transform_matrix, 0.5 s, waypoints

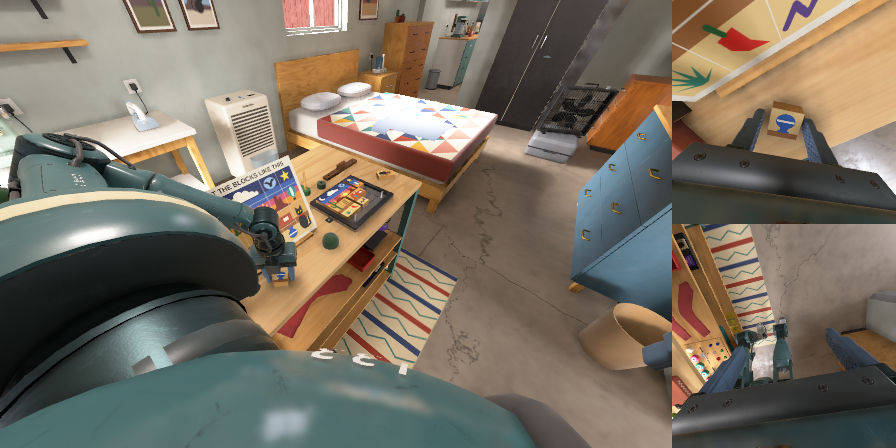R 356 -216 319, 0 0 -100, 0 -100 0, 110. L 267 400 21, 0 -1 -100, 71 -70 0, 54. Base. Head 39 44. Camera 93 52 572, 56 46 -69, 64 -77 0
right matrix: 1.000 0.000 0.000 0.356 0.000 -1.000 0.000 -0.216 0.000 0.000 -1.000 0.319; gripper: 0.110
left matrix: 0.701 0.713 0.000 0.267 0.713 -0.701 -0.006 0.400 -0.005 0.004 -1.000 0.021; gripper: 0.054
base: 0.000 0.000 0.000
head: 0.689 0.766

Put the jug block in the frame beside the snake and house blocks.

left matrix: 0.702 0.713 -0.001 0.267 0.713 -0.702 -0.006 0.400 -0.005 0.004 -1.000 0.021; gripper: 0.029
